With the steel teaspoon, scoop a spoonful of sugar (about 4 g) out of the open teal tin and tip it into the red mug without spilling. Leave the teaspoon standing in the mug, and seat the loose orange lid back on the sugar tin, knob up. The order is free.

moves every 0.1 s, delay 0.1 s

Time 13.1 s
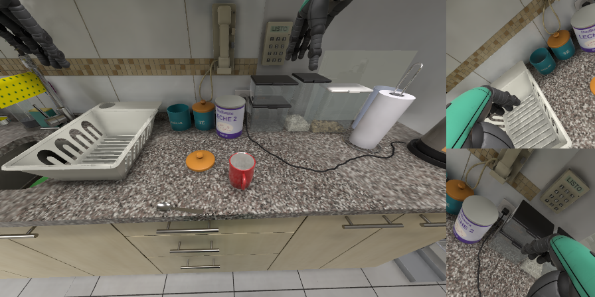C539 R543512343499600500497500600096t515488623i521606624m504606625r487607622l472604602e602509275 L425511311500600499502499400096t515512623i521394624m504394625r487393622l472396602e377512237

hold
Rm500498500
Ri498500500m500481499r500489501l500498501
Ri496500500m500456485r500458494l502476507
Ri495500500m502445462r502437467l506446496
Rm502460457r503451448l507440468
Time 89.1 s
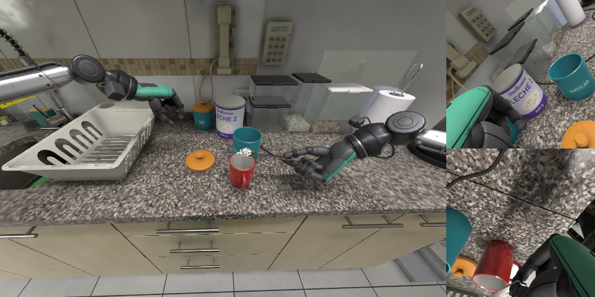C539 R544568322403507524503598482000t515540624i517552625m506545562r490543556l478542551e628534238 L463556353523596519426529439012t515472624i515435626m507456574r490460566l479461560e386524262

hold
hold
R498500500500500496500
R496501500499500491500
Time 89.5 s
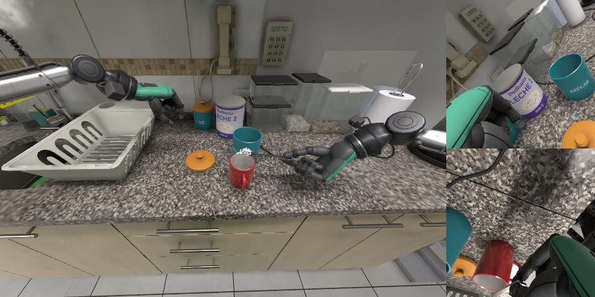C539 R544568322403507524503598482000t515540624i517552625m506545562r490543556l478542551e628534238 L463556353523596519426529439012t515472624i515435626m507456574r490460566l479461560e386524262

R494498501497500487500
R493495501495500483500
R491492502495500481500e493485525
R490491503496500481500e491483527
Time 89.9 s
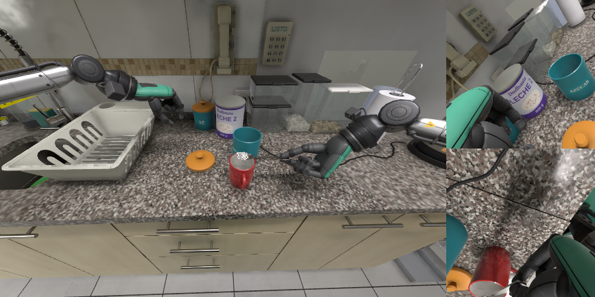C539 R542568322406524523520596478000t515540624i517552625m506545562r490543556l478542551e626532244 L463556353523596519426529439012t515472624i515435626m507456574r490460566l479461560e386524262

R489490503496500481500e487481529
R488490503495501481500e483481532
R486488504496501481500e480476532
R485491503496500480500
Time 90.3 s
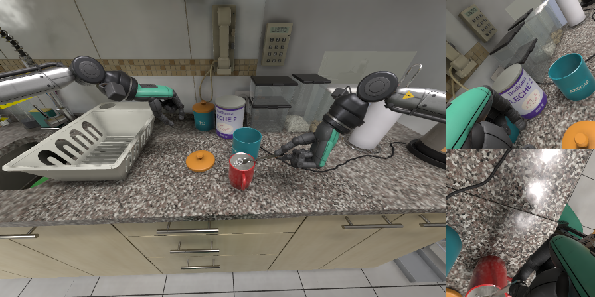C539 R538566323416550520544585472000t515540624i517552625m506545562r490543556l478542551e621525256 L463556353523596519426529439012t515472624i515435626m507456574r490460566l479461560e386524262

R482495504495500481500
R480500504495500481500
R479503505496500482500
R480505505496500484500
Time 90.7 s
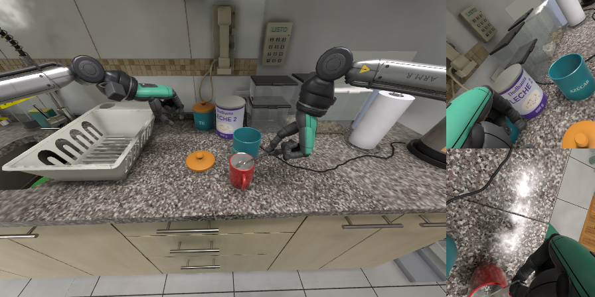C539 R531565325436575516568565467000t515540624i517552625m506545562r490543556l478542551e606514273 L463556353523596519426529439012t515472624i515435626m507456574r490460566l479461560e386524262

R484508504497500487500
R488511502498500491500
R491512501499500494500
R493511501499500495500
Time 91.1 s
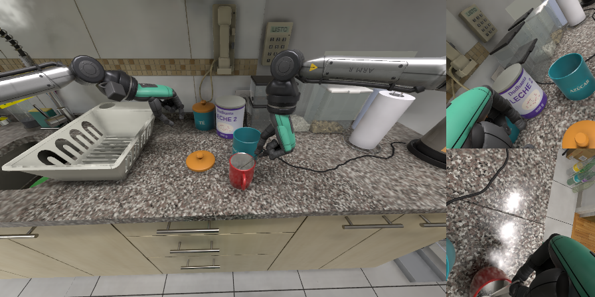C539 R526568326449585513578552465000t515540624i517552625m506545562r490543556l478542551e598511279 L463556353523596519426529439012t515472624i515435626m507456574r490460566l479461560e386524262

R496507501
hold
hold
hold
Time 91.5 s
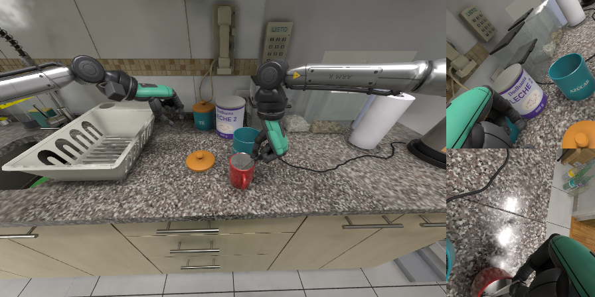C539 R524572327453587512580548464000t515540624i517552625m506545562r490543556l478542551e594511282 L463556353523596519426529439012t515472624i515435626m507456574r490460566l479461560e386524262

Rt506524489i504479490
Rt503511496i502490496
Rt500499500i500501500
Rt500499500
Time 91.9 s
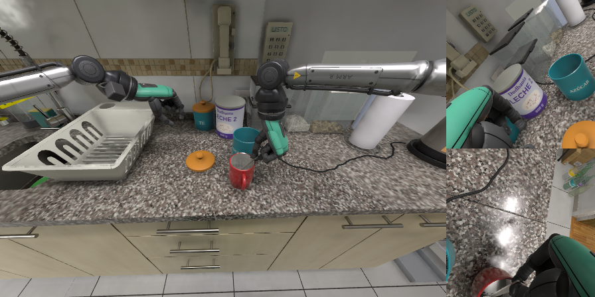C539 R524572327453587512580548464000t515540624i517552625m506545562r490543556l478542551e594511282 L463556353523596519426529439012t515472624i515435626m507456574r490460566l479461560e386524262

Rt500499500i499501500
Rt500499500i499502500
Rt501497500i500503500
Rt501491500i499510499m500499505r500498504l500499504
